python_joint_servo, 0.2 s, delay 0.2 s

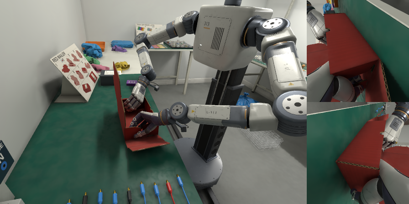R joints 54 47 -95 113 -2 -42 13, 516 -115 22, 68 -22 -70, 25 97 -6, 19, tips 16 32 123, 20 64 124, 4 67 124, -13 65 122, -28 67 109. L joints 53 45 -89 101 11 -19 -16, 568 96 25, 80 -1 -60, 7 99 8, 0, tips 14 -37 123, 20 -48 124, 3 -49 124, -12 -49 121, -28 -49 110. Torso joints 730. Base. Camera 773 555 496, -45 -73 -52, -87 49 6
right.servo_j([0.934, 0.819, -1.659, 1.975, -0.032, -0.737, 0.234])
right.gripper.move(0.019)
right.move_thumb(0.016, 0.032, 0.123)
right.move_index(0.020, 0.064, 0.124)
right.move_middle(0.004, 0.067, 0.124)
right.move_ring(-0.013, 0.065, 0.122)
right.move_little(-0.028, 0.067, 0.109)
left.servo_j([0.920, 0.793, -1.562, 1.768, 0.198, -0.329, -0.275])
left.gripper.move(0.000)
left.move_thumb(0.014, -0.037, 0.123)
left.move_index(0.020, -0.048, 0.124)
left.move_middle(0.003, -0.049, 0.124)
left.move_ring(-0.012, -0.049, 0.121)
left.move_little(-0.028, -0.049, 0.110)
torso.move(0.730)
base.move(0.000, 0.000, 0.000)

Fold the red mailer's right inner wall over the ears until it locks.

right.servo_j([0.916, 0.835, -1.643, 1.990, -0.091, -0.734, 0.236])
right.gripper.move(0.035)
right.move_thumb(0.015, 0.022, 0.124)
right.move_index(0.021, 0.071, 0.125)
right.move_middle(0.004, 0.071, 0.125)
right.move_ring(-0.013, 0.072, 0.122)
right.move_little(-0.028, 0.074, 0.109)
left.servo_j([0.916, 0.790, -1.563, 1.749, 0.204, -0.324, -0.269])
left.move_thumb(0.021, -0.072, 0.104)
left.move_index(0.019, -0.029, 0.113)
left.move_middle(0.005, -0.037, 0.117)
left.move_ring(-0.011, -0.043, 0.119)
